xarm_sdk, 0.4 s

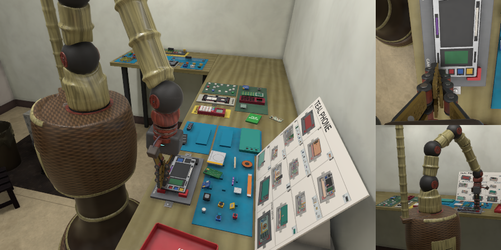R 150 -455 43, -5 5 -100, 74 -67 -7, 0. Camera -65 -991 577, 42 75 -51, 88 -48 2
arm.set_servo_cartesian([149.9, -455.0, 42.6, -176.1, -0.3, 47.6])
arm.set_gripper_position(0)

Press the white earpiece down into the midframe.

arm.set_servo_cartesian([147.9, -448.3, 18.8, -176.1, -0.3, 47.6])
arm.set_gripper_position(3)
